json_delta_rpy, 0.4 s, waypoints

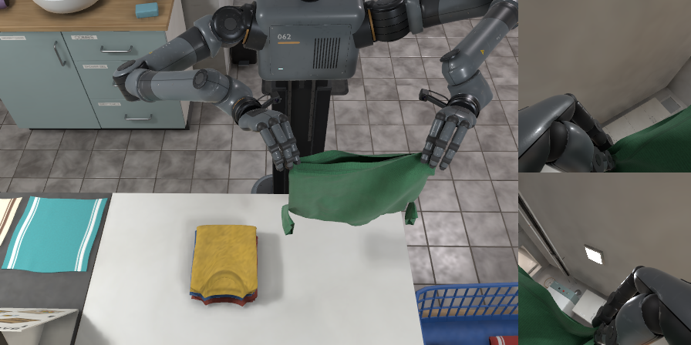R 613 -65 521, 77 44 -46, 40 24 89, 0, tips 14 38 124, 24 50 125, 6 50 126, -13 48 121. L 619 200 528, 76 -45 -46, -40 23 -89, 0, tips 15 -39 124, 24 -49 124, 6 -49 125, -13 -48 121. Base. Camera 1223 -101 1284, -60 -3 -80, -1 100 -3

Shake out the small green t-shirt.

{"right": {"position": {"x": 20.9, "y": -0.2, "z": -27.7}, "rotation": {"roll": -2.3, "pitch": 4.6, "yaw": -0.3}, "thumb": {"thumb_x": 8.0, "thumb_y": 39.5, "thumb_z": -21.3}, "index": {"index_x": -1.9, "index_y": -24.3, "index_z": -12.5}, "middle": {"middle_x": 0.0, "middle_y": -12.8, "middle_z": -7.1}, "ring": {"ring_x": 0.4, "ring_y": 0.8, "ring_z": 0.4}}, "left": {"position": {"x": 20.2, "y": 1.7, "z": -27.4}, "rotation": {"roll": 2.7, "pitch": 4.4, "yaw": 0.1}, "thumb": {"thumb_x": 7.9, "thumb_y": -39.4, "thumb_z": -21.2}, "index": {"index_x": -2.0, "index_y": 23.0, "index_z": -12.2}, "middle": {"middle_x": 0.0, "middle_y": 12.4, "middle_z": -6.6}, "ring": {"ring_x": 0.5, "ring_y": 0.0, "ring_z": 0.0}}}
